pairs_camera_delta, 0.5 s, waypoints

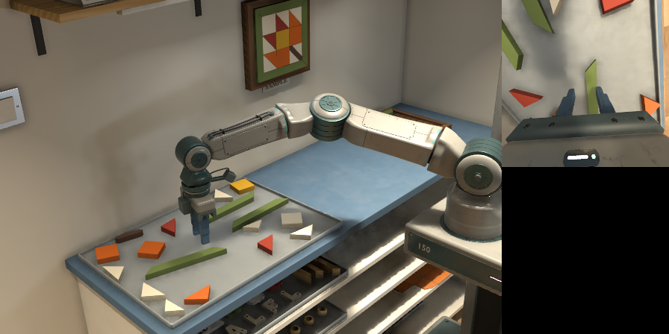R -125 169 1590, 5 89 45, 47 38 -80, 40. Base. Camera 918, -5 -90 -44

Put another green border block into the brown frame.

position x=+0 y=+0 z=+0 rotation rx=+0.0 ry=+0.0 rz=+0.0 | base forward=+62 left=+0 turn_left=+0.1
